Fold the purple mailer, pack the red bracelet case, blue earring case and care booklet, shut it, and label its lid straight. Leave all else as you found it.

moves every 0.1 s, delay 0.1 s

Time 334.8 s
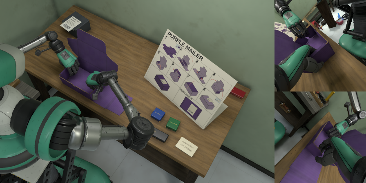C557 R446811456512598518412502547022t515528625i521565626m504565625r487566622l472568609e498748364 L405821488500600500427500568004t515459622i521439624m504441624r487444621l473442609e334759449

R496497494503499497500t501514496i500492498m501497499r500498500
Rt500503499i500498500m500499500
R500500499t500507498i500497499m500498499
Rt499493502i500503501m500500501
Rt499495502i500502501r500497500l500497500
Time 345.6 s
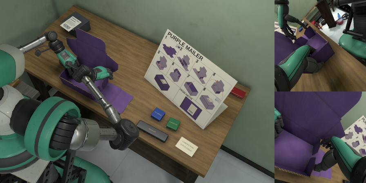C557 R451804462501600501560499580082t514498624i521595626m503595625r487595622l473593608e484762370 L405821488500600500426500568003t516460623i521440624m505443623r487445620l473442609e334759449

Rt501499501 L502499497t500499500i499500500m501500500r500499500
L502499497t500499499i499499500m500499500l500499500
Rt502499501 L501499498t500499499i500498500m500498500r500498500l500498500
Ri500500499 Lt500499499i500498500m500497500r500497500l500497500
Rt501500500m501499500 Lt500499499i500498500m500497500r500497500l500497500
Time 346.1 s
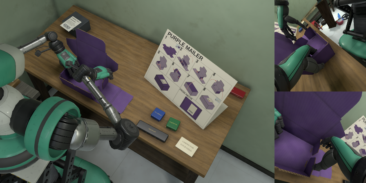C557 R451803462500600501560499580082t514498625i521595626m503595625r487595622l473593608e484762370 L406821487500600500427500568010t515465624i520438625m505441623r487444620l473441609e333759448

Rt501507500i500497500m501498500 Li500498500
Rt501514501i500493501m500496500 Lt500497499
Lt500496498
Rt500507500i500496501m500499500 Li500500499
Rt500500499i500498501m500501500 Li500501499m500501500
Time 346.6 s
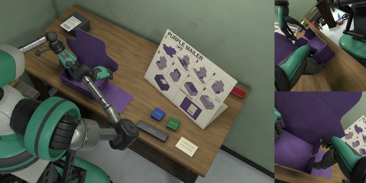C557 R451804462501600501560499580071t515506625i521593625m504592625r487595622l473593608e484762370 L406821487500600500427500568014t515466623i520435625m505438623r487441621l473438609e333759448

Rt500497499i500499500m500502500 Lt501496499
Rt500496500i501500500 Lt500501501i501497501m499497502r500496501l499498500
Rt500497500 Lt501496499i501500500m499498501r500497501
Rt500497500m500501500 Lt501490497i500504499m499500500
Rt501498500i499500500 Lm500502499
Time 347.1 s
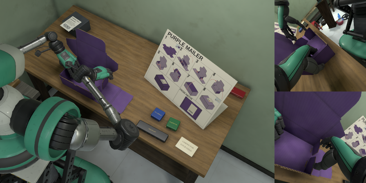C557 R451804462501600501560498580076t514503625i521594625m504594625r487595622l473593608e484762370 L406821487500600500427500568016t515466623i521433625m504436625r487439621l472436609e333759448

Lt500492498l500501500
Lt500494499i500502500r500501500
Rt501500500 Lt500497499i500501500
Ri501500500 Lt500498500i500500501m500499501
Lt500499500
